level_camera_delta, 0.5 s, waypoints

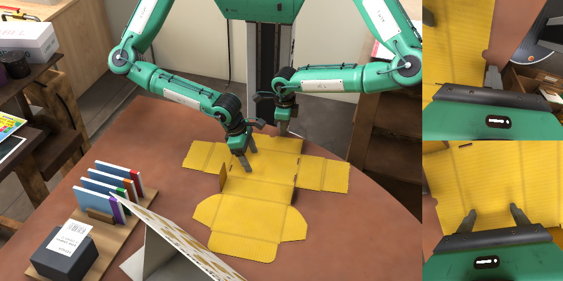R 61 994 1008, 33 94 -9, -27 0 -96, 79. L 180 999 1139, 1 100 0, 27 0 96, 0. Base. Camera 1011, -5 67 74, 100 7 0

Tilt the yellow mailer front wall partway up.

R501515500500500500501 L495501483500500500500 B500500500
